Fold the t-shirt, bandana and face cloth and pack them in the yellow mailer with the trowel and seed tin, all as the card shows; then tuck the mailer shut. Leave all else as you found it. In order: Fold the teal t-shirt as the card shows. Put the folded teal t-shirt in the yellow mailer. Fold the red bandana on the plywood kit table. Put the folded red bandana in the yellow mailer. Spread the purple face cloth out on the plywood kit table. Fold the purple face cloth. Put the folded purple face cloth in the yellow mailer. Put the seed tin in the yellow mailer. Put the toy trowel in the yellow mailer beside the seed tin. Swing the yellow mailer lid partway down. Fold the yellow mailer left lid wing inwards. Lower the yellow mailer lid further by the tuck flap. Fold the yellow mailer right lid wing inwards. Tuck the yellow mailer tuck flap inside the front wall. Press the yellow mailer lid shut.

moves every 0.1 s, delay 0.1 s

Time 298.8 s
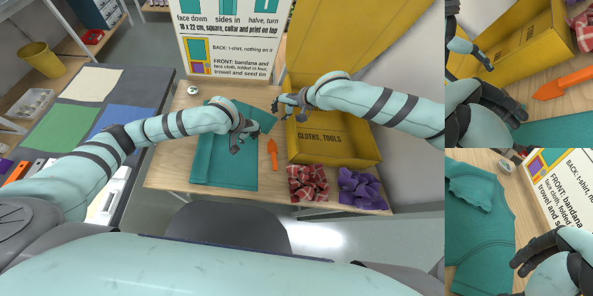C563 R551611346500600500444500583030t512518604i518561606m503561605e618556277 L521615320502600501411502455030t513482605i518439605m504439605e427588305 E507555

R502508514501492501500 L503505470499514500500
R502510513501492501500 L503506472500514500500
R503511512501492500500 L503507473500513500500
R502512510501493500500 L502508474499512500500
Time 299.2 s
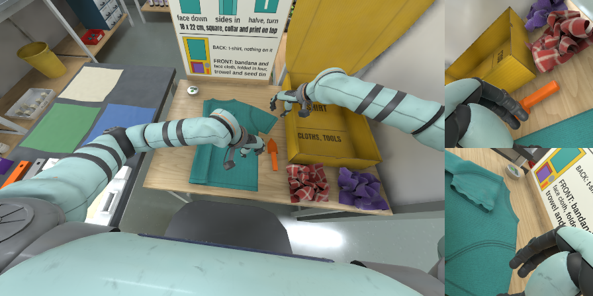C563 R552615352499600500435499576030t512518604i518561606m503561605e614559280 L522617308502600501404502473030t513482605i518439605m504439605e427590304 E507555

R501512509501493500500 L502509475499512500500
R502511509501494500500 L501510477500511500500
R501511508501495500500 L501509479500510499500
R501510506501495500500 L502508481500509499500
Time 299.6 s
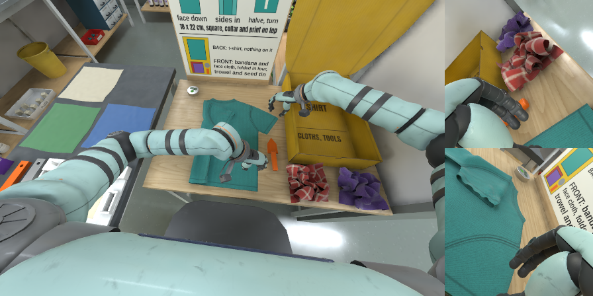C563 R554621358498600501426498568030t512518604i518561606m503561605e611563282 L524622296502600500400502494030t513482605i518439605m504439605e428593302 E507555

R501508505500495500500 L501508484500507500500
R500507504500496500500 L501507487500506500500
R500506503 L500505489500505500500
R500503502501499499500 L500503493
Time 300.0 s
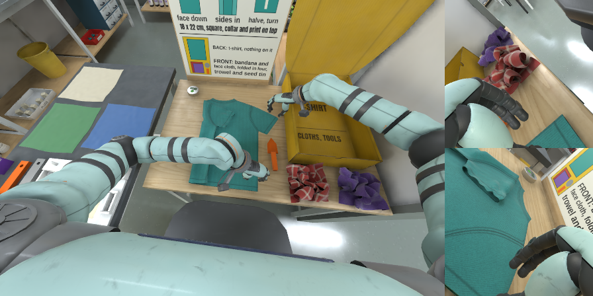C563 R554626361498600501422498563030t512518604i518561606m503561605e607567284 L524625290502600500400502505030t513482605i518439605m504439605e429595300 E507555

R500499500
R499498499500499500500
R499498499 L499498499
hold
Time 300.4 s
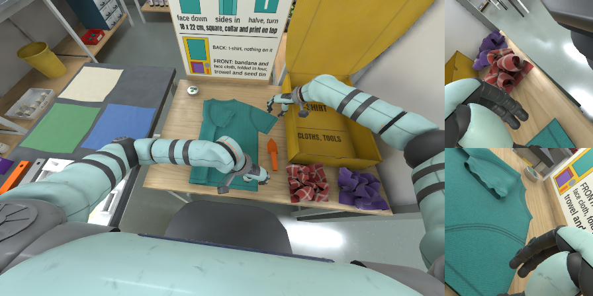C563 R554627362498600501421498561030t512518604i518561606m503561605e606568285 L525627288502600500400502508030t513482605i518439605m504439605e429595299 E507555

hold
hold
hold
L499499499
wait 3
Le499485512
L499499499500501500500e500471524
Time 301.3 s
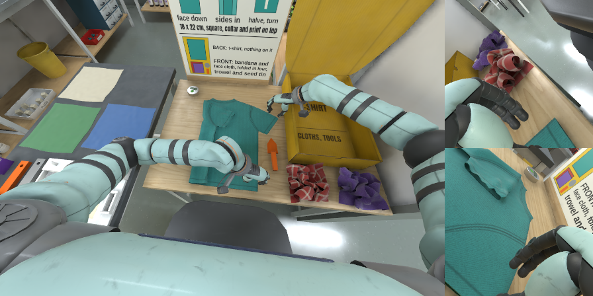C563 R554627362498600501421498561030t512518604i518561606m503561605e606568285 L525627287502600500400502508030t513482605i518439605m504439605e429595299 E507555

Le501466526
Le504465524
Le505468519
hold
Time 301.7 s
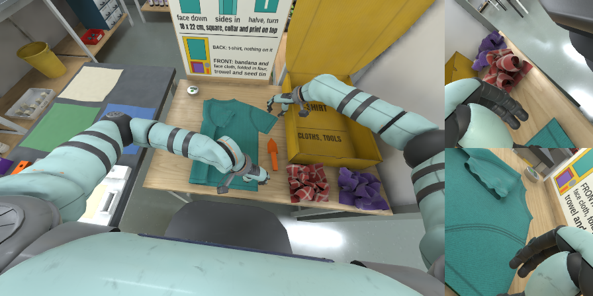C563 R554627361498600501421498561030t512518604i518561606m503561605e606568284 L525627287502600500400502509030t513482605i518439605m504439605e430582310 E507555

hold
hold
hold
R499501499 L499502499
R499505499 L499505499
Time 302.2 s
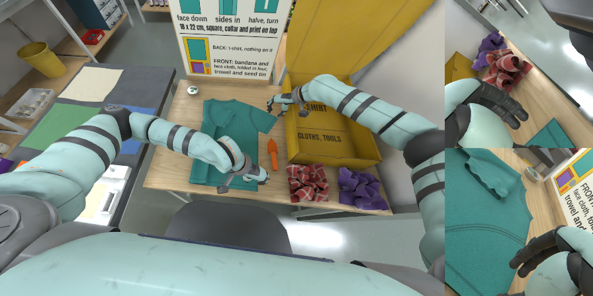C563 R554627362498600501421498561030t512518604i518561606m503561605e606568285 L524627288502600500400502509030t513482605i518439605m504439605e431578312 E507555

R498508500 L499508499
R498509500 L499510498
R499510500500501499500 L498511498499499500500
R499510500 L498511499
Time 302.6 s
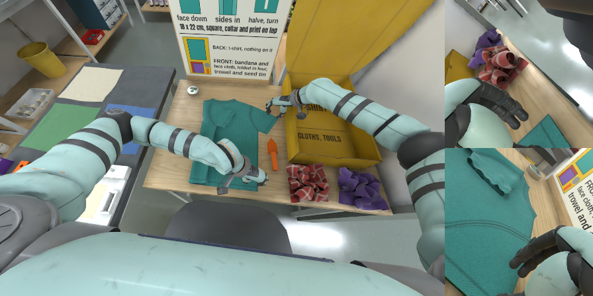C563 R554631362498600501421498561030t512518604i518561606m503561605e605571285 L524631287502600500400502509030t513482605i518439605m504439605e430580310 E507555

R498508500 L499509499
R498506499501500500500 L500506499
hold
hold
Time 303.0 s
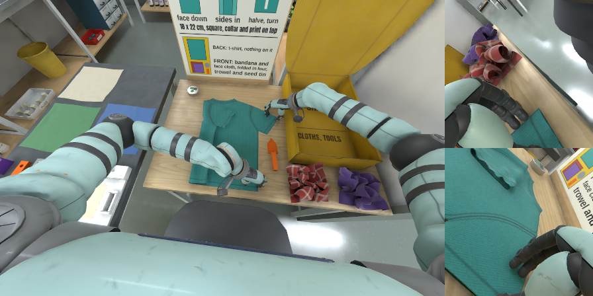C563 R554635362499600501421498562030t512518604i518561606m503561605e603573285 L524635287502600499400502508030t513482605i518439605m504439605e430583309 E507555

hold
L499499499
hold
R499499499
R499500499 L499500499
hold
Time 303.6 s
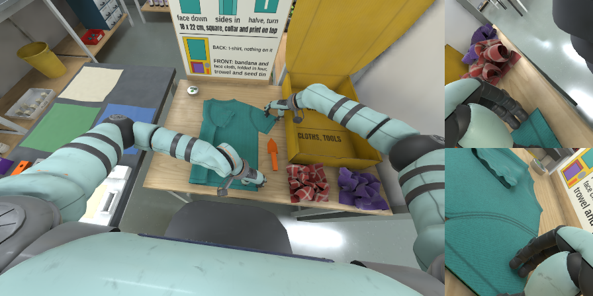C563 R553636362499600501421498562030t512518604i518561606m503561605e603573285 L524636287502600499400502508030t513482605i518439605m504439605e430583309 E507555

L500500499
R500499499 L500501499
R500500499 L499501499
hold
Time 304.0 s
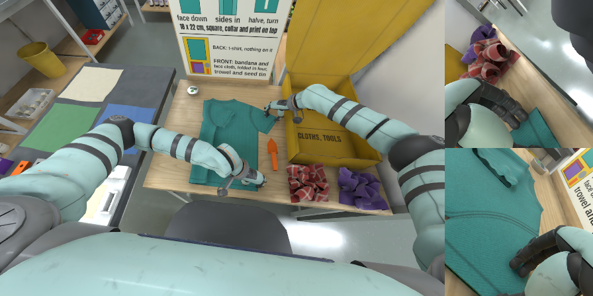C563 R554636362499600501421498562031t513518604i518561606m503561605e603573285 L524637287502600499400502508030t513482605i518439605m504439605e430584308 E507555

R499500499 L499501499
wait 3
R499500500t500505500i500494500m500495500 Lt501495500i500505500m500504500
R498500500 L498500500
R497500501t500505500i500494500m500495500 L497500500i500505500m500504500
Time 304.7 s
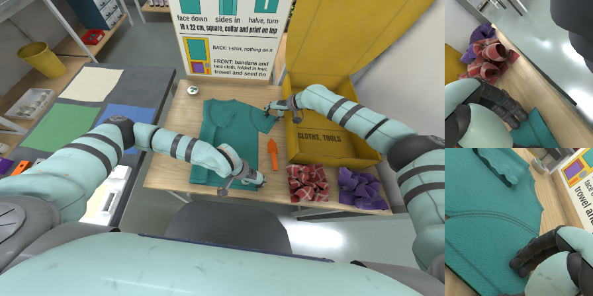C563 R553637363499600501421498562029t512518604i518560606m503560605e603574285 L524637288502600499400502508029t512482605i518440605m504440605e430584309 E507555

R497500501t500505500i500494500m500495500 L497501499t500495500i500505500m500504500
R498500501i500494500m500495500 L496501499t500495500i500505500m500504500
R498500501t501504500i500494500m500495500 L496500500i500505500m500504500
R498500501t500505500i500493500m500495500 L497501500t501495500i500505500m500505500
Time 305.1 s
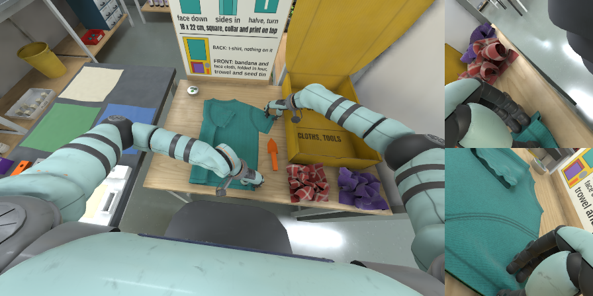C563 R553637363499600501421498562017t512523605i518552606m503553605e602574286 L523637288502600499400502508017t512476605i518447605m504446605e429583309 E507555

R497501500t500505500i500493499m500495500 L497501500t500496500i500505500m500505500
R497501500t500506500i500492499m500495500 L496501500t500495500i500506500m500505500
R498501501t501506500i500493499m500495500 L497501499t500495500i500506500m500505500
R498501501t501506500i500494499m500495500 L497501500t500496500i500506499m500505500
